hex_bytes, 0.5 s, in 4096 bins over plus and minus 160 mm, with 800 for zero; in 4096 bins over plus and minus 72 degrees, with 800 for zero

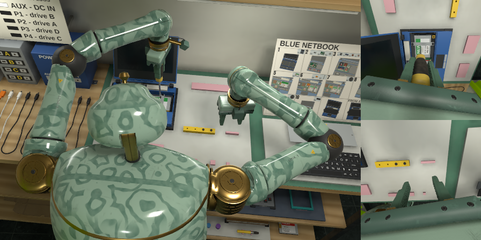R 200 871 650, -1 100 6, 100 1 9, 52. L -48 812 821, 0 100 0, -32 0 -95, 29. Base. Camera 1842, 3 80 60, 100 -3 0

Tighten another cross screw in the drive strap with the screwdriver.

80080080080080080087E7D57568018007F76BFFF3800800800
